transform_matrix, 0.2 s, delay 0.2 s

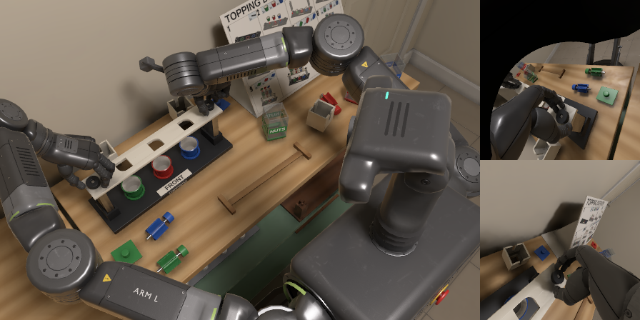R 563 -46 150, 0 0 -100, 43 -90 0, 32, tips 8 23 123, 25 69 125, 6 72 125, -10 41 59, -22 41 54. L 549 283 149, 0 0 -100, 54 84 0, 32, tips 21 -23 124, 24 -72 126, 5 -69 125, -10 -41 59, -22 -41 53. Base. Camera -15 331 905, 43 -36 -83, -65 -76 -1
right matrix: 0.904 0.427 -0.002 0.563 0.427 -0.904 0.002 -0.046 -0.001 -0.003 -1.000 0.150; gripper: 0.032; thumb: 0.008 0.023 0.123; index: 0.025 0.069 0.125; middle: 0.006 0.072 0.125; ring: -0.010 0.041 0.059; little: -0.022 0.041 0.054
left matrix: -0.840 0.542 0.001 0.549 0.542 0.840 -0.003 0.283 -0.003 -0.002 -1.000 0.149; gripper: 0.032; thumb: 0.021 -0.023 0.124; index: 0.024 -0.072 0.126; middle: 0.005 -0.069 0.125; ring: -0.010 -0.041 0.059; little: -0.022 -0.041 0.053
base: 0.000 0.000 0.000

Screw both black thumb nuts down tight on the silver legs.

right matrix: 0.853 0.523 -0.004 0.564 0.523 -0.853 0.001 -0.046 -0.003 -0.003 -1.000 0.150; gripper: 0.036; thumb: 0.014 0.021 0.124; index: 0.023 0.072 0.125; middle: 0.006 0.073 0.125; ring: -0.010 0.040 0.064; little: -0.021 0.039 0.058
left matrix: -0.896 0.444 0.000 0.549 0.444 0.896 -0.003 0.283 -0.002 -0.003 -1.000 0.150; gripper: 0.036; thumb: 0.016 -0.021 0.124; middle: 0.006 -0.073 0.125; ring: -0.010 -0.040 0.064; little: -0.022 -0.040 0.058
